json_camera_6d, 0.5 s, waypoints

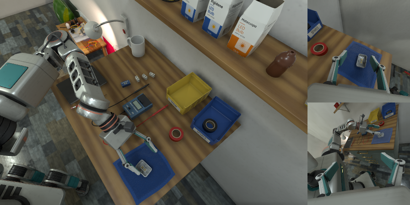R -287 353 248, 8 -50 86, 83 51 21, 144. L -34 205 590, 56 74 37, -61 67 -41, 84. Camera 689, 2 -51 -86
{"right": {"position": [-0.287, 0.353, 0.248], "rotation": [0.546, -0.703, -0.456, 0.834, 0.511, 0.211], "gripper": 0.144}, "left": {"position": [-0.034, 0.205, 0.590], "rotation": [0.555, -0.006, -0.832, -0.612, 0.675, -0.413], "gripper": 0.084}}

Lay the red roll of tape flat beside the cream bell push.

{"right": {"position": [-0.287, 0.354, 0.248], "rotation": [0.546, -0.703, -0.455, 0.833, 0.511, 0.211], "gripper": 0.144}, "left": {"position": [0.056, 0.094, 0.642], "rotation": [0.674, -0.326, -0.663, -0.086, 0.857, -0.509], "gripper": 0.084}}
